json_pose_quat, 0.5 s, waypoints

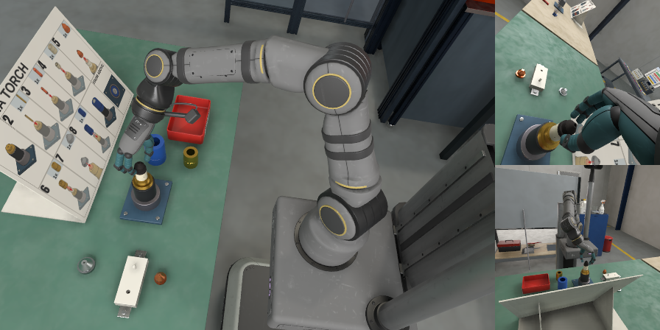R 490 -71 163, 0 0 -100, 56 83 0, 29, tips 13 18 104, 18 59 106, 4 60 105. Base. Camera 304 345 815, -5 -57 -82, -99 -9 12
{"arm": {"position": [0.490, -0.071, 0.163], "rotation": [0.000, 0.294, 0.956, 0.000], "gripper": 0.029, "thumb": [0.013, 0.018, 0.104], "index": [0.018, 0.059, 0.106], "middle": [0.004, 0.060, 0.105]}, "base": [0.000, 0.000, 0.000]}

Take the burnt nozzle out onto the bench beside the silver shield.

{"arm": {"position": [0.490, -0.071, 0.159], "rotation": [0.001, 0.294, 0.956, 0.000], "gripper": 0.012, "thumb": [0.013, 0.026, 0.105], "index": [0.018, 0.047, 0.106], "middle": [0.004, 0.051, 0.105]}}
